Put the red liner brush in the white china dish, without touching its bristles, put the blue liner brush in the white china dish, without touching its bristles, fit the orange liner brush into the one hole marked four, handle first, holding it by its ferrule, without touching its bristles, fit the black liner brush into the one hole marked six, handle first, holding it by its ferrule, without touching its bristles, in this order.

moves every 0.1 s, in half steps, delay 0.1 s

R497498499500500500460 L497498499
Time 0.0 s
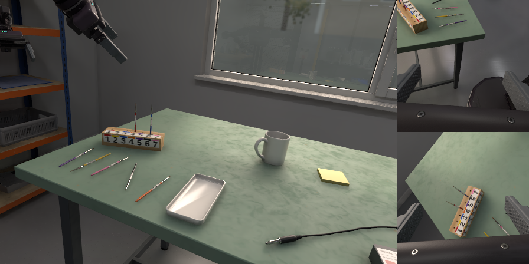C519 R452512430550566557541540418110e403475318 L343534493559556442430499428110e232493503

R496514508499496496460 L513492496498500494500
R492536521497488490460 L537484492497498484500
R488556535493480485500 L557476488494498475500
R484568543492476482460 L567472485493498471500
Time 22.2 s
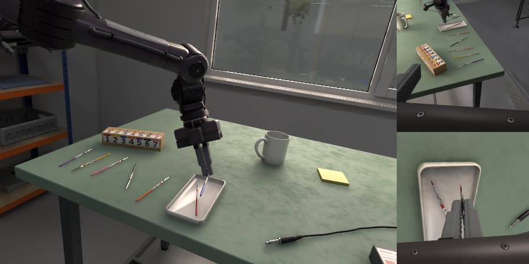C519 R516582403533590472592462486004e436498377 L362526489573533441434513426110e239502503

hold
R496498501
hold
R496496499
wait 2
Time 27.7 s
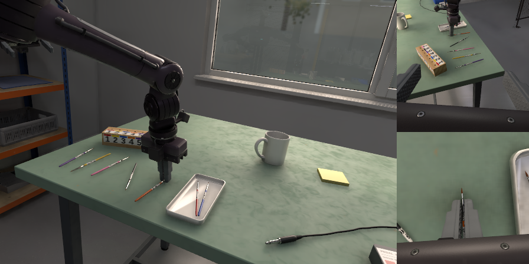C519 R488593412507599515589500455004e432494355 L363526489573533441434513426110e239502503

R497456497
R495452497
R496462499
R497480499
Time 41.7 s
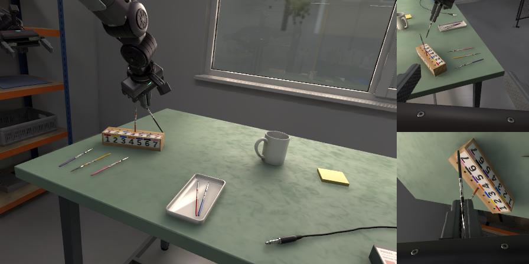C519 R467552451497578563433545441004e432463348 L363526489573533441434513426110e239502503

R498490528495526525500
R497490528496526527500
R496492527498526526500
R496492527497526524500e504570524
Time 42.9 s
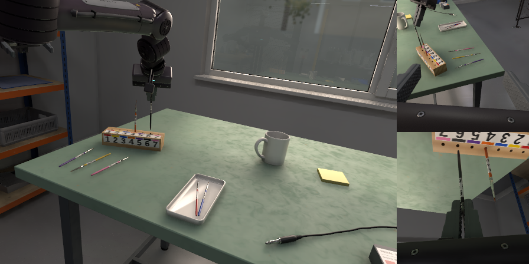C519 R467552468489577562401498485004e434496362 L362526489573533441434513426110e239502503

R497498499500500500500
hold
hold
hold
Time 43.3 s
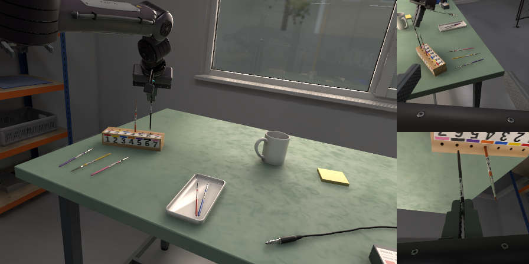C519 R467552468489578562401498485004e434496362 L362526489573533441434513426110e239502503

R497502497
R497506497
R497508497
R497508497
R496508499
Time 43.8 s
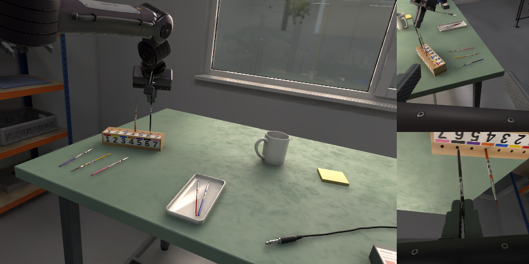C519 R467554467489578562401498485004e434496362 L362526489573533441434513426110e239502503

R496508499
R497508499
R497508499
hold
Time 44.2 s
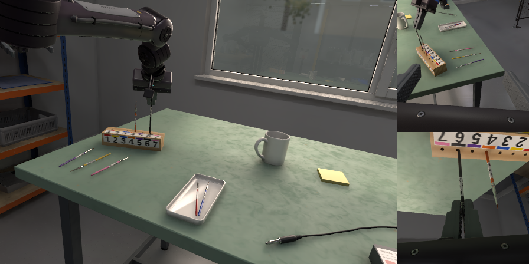C519 R468555468489577563401498485004e434497362 L362526489573533441434513426110e239502503

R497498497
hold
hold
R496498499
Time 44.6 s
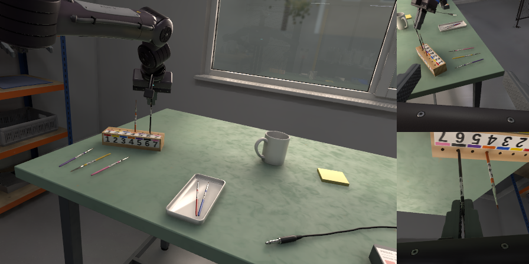C519 R468555468489578562401498485004e434497362 L363526489573533441434513426110e239502503

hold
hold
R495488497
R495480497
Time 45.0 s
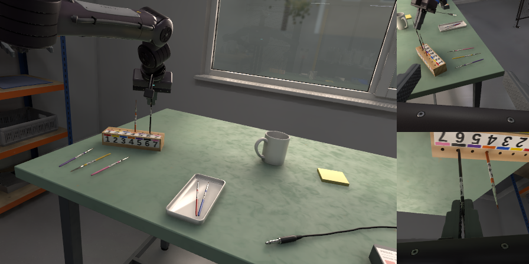C519 R467555467489578562401498485004e434497362 L362526489573533441434513426110e239502503

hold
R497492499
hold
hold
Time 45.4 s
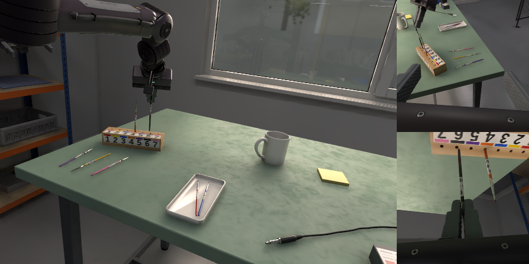C519 R467553467489578562401498485004e434496362 L362526489573533441434513426110e239502503

hold
R499502503502500499500
R497504505
R497506503
R497508499501500497500
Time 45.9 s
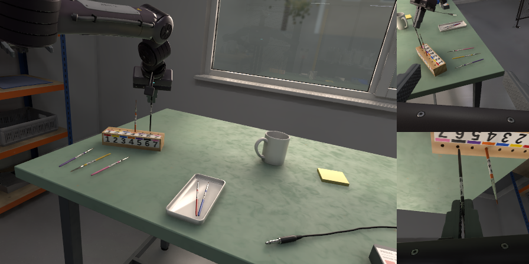C519 R468554468489577563401498484004e434497363 L362526489573533441434513426110e239502503

R497508499
R496508499
R496508499
R497508497
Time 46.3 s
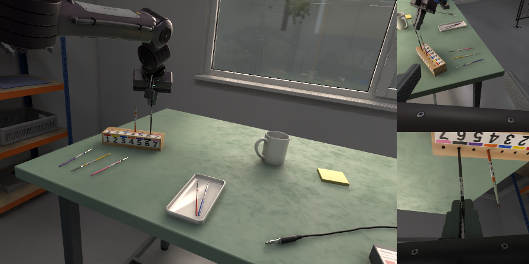C519 R468556468489577563401499484004e434498362 L362526489573533441434513426110e239502503

R497504497
hold
hold
R496510499
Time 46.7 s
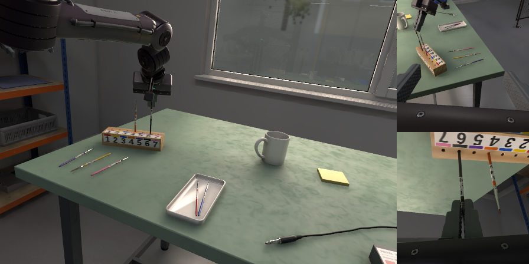C519 R468557468489577563401499484004e434498362 L362526489573533441434513426110e239502503

R496522499
R497526499
R497520499
R497514499
